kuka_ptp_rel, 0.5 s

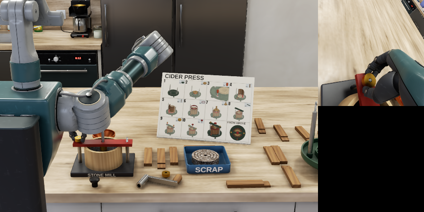R joints 113 30 -140 103 98 -12 10, 535 -29 127, -2 2 -100, 58 82 1, 23, tips 13 26 124, 23 64 125, 6 65 124, -10 42 56, -22 42 51. Torso joints 833. Base. Camera -1107 -382 879, 94 2 -35, 2 -100 0

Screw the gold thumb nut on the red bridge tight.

PTP_REL {A1 -5.26, A2 5.36, A3 9.21, A4 4.11, A5 -33.18, A6 -13.19, A7 36.99}
GRIP(8.2)
SET_ring({ring_x 0.1, ring_y 1.4, ring_z -0.3})
